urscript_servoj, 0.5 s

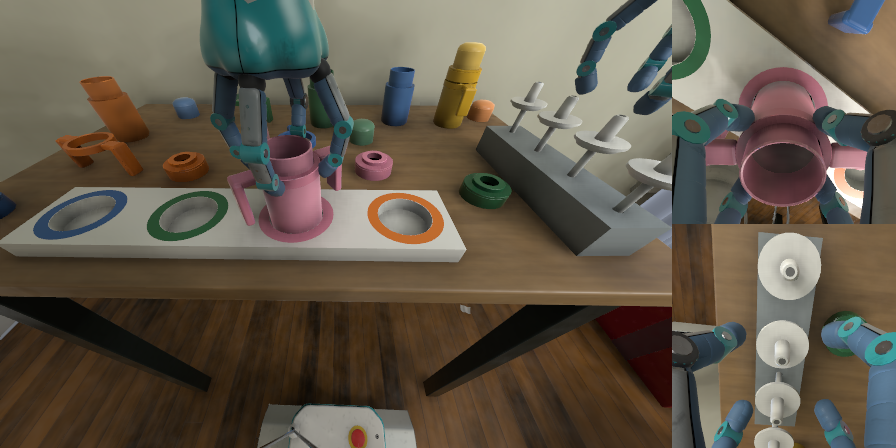R joints 82 74 -76 118 97 -83 8, 409 -285 943, 0 -1 -100, 61 79 -1, 70, tips 0 -42 123, 41 0 123, 0 41 123, -42 0 123. L joints 83 34 -75 114 -95 87 89, 353 56 891, 0 0 -100, 99 -13 0, 56, tips 0 34 123, 35 0 123, 0 -35 123, -35 0 123. Torso joints 409. Base. Camera 158 3 1003, 71 2 -71, 3 -100 0
servoj([1.4360, 1.2943, -1.3199, 2.0511, 1.6861, -1.4547, 0.1435]) # right
rq_move(114) # right
set_thumb([0.000, -0.042, 0.123]) # right
set_index([0.041, 0.000, 0.123]) # right
set_middle([0.000, 0.041, 0.123]) # right
set_ring([-0.042, 0.000, 0.123]) # right
servoj([1.4476, 0.5885, -1.3126, 1.9858, -1.6624, 1.5255, 1.5495]) # left
rq_move(141) # left
set_thumb([0.000, 0.034, 0.123]) # left
set_index([0.035, 0.000, 0.123]) # left
set_middle([0.000, -0.035, 0.123]) # left
set_ring([-0.035, 0.000, 0.123]) # left
set_torso([0.409])
set_base([0.000, 0.000, 0.0000])

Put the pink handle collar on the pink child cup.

servoj([1.3868, 1.2767, -1.3415, 2.0484, 1.6298, -1.4131, 0.1477]) # right
rq_move(203) # right
set_thumb([0.000, -0.018, 0.123]) # right
set_index([0.018, 0.000, 0.123]) # right
set_middle([0.000, 0.018, 0.124]) # right
set_ring([-0.019, 0.000, 0.123]) # right
servoj([1.4506, 0.5915, -1.3092, 1.9864, -1.6560, 1.5280, 1.5478]) # left
rq_move(119) # left
set_thumb([0.000, 0.042, 0.123]) # left
set_index([0.042, 0.000, 0.123]) # left
set_middle([0.000, -0.043, 0.123]) # left
set_ring([-0.042, 0.000, 0.123]) # left
